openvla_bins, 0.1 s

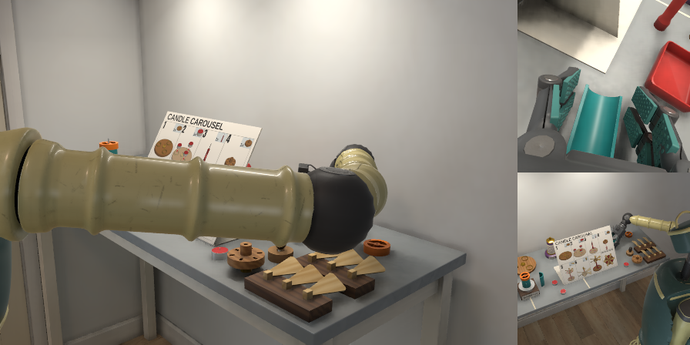R 85 115 1282, -56 59 58, 60 -20 78, 68. Camera 1317, 0 -97 -24

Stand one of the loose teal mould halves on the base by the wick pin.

133 129 124 128 128 128 156
